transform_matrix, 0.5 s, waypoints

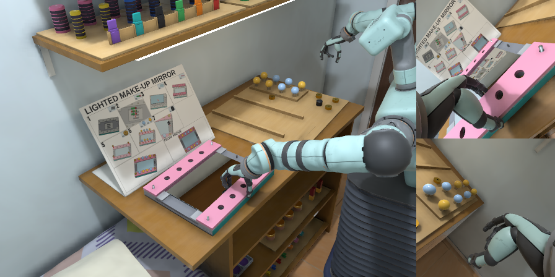R 466 -426 138, 0 1 -100, 100 -9 0, 34, tips 15 6 105, 18 73 105, 4 32 88. L 461 439 37, 1 0 -100, -99 12 -1, 58, tips 13 -3 104, 18 -74 106, 3 -74 105. Base. Camera 84 1130 754, 47 -68 -56, -84 -54 -5
right matrix: 0.086 0.996 0.002 0.466 0.996 -0.086 0.007 -0.426 0.007 0.001 -1.000 0.138; gripper: 0.034; thumb: 0.015 0.006 0.105; index: 0.018 0.073 0.105; middle: 0.004 0.032 0.088
left matrix: -0.119 -0.993 0.006 0.461 -0.993 0.119 -0.001 0.439 0.000 -0.006 -1.000 0.037; gripper: 0.058; thumb: 0.013 -0.003 0.104; index: 0.018 -0.074 0.106; middle: 0.003 -0.074 0.105
base: 0.000 0.000 0.000

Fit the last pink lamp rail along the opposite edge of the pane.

right matrix: 0.086 0.996 0.002 0.467 0.996 -0.086 0.008 -0.426 0.009 0.001 -1.000 0.138; thumb: 0.015 0.006 0.104; index: 0.017 0.072 0.105; middle: 0.005 0.031 0.089
left matrix: -0.120 -0.993 0.004 0.462 -0.993 0.120 -0.001 0.439 0.001 -0.005 -1.000 0.039; gripper: 0.068; thumb: 0.013 0.000 0.104; index: 0.018 -0.079 0.106; middle: 0.003 -0.082 0.105
